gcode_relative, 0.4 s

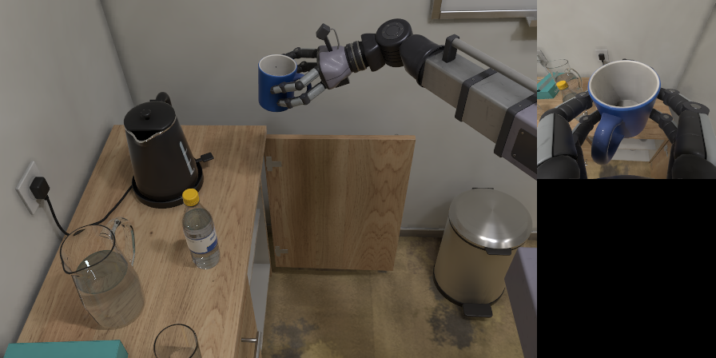R 541 615 1034, -4 94 -34, 100 5 0, 71, tips 18 -45 146, 18 41 146, -18 39 146, -18 -43 146. Camera -369 512 1693, 69 11 -72, 9 -99 -7

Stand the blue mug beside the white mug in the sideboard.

G91 G1 X0.0 Y-0.1 Z-18.7 A0.0 B0.0 C0.0 S55.7
